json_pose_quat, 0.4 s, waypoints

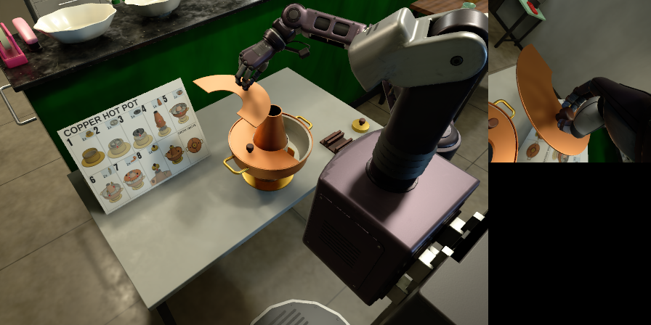R 544 -155 1149, 23 25 -94, -7 97 24, 17, tips 12 24 104, 20 53 105, 5 54 105, -8 35 47, -18 35 42. Base. Camera -49 340 1694, 51 -42 -75, -63 -77 0
{"arm": {"position": [0.544, -0.155, 1.149], "rotation": [0.121, -0.021, 0.985, 0.123], "gripper": 0.017, "thumb": [0.012, 0.024, 0.104], "index": [0.020, 0.053, 0.105], "middle": [0.005, 0.054, 0.105], "ring": [-0.008, 0.035, 0.047], "little": [-0.018, 0.035, 0.042]}, "base": [0.000, 0.000, 0.000]}

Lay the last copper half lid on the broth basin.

{"arm": {"position": [0.544, -0.155, 1.150], "gripper": 0.003, "thumb": [0.015, 0.039, 0.099], "index": [0.019, 0.046, 0.103], "middle": [0.005, 0.047, 0.102], "little": [-0.018, 0.034, 0.043]}, "base": [-0.024, -0.098, -0.001]}
